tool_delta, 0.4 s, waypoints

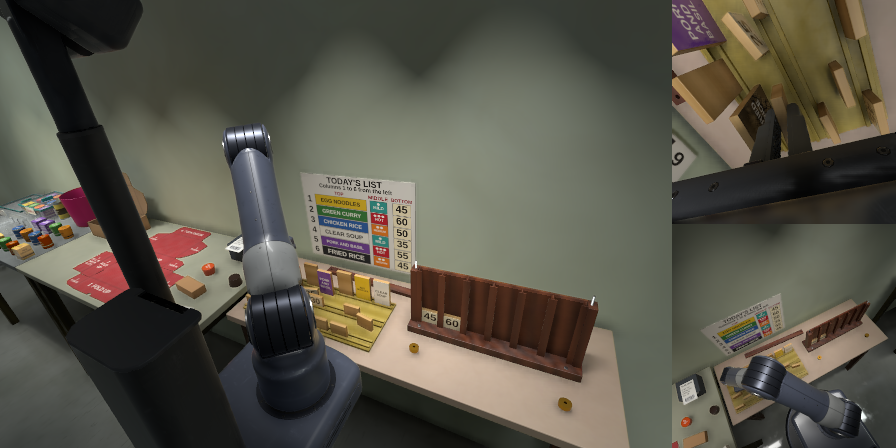R -244 671 969, 6 99 9, -64 11 -76, 10. Base. Camera 764, -5 46 89, 99 11 0

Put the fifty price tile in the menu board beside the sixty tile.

R585488452498502564490 B500500500
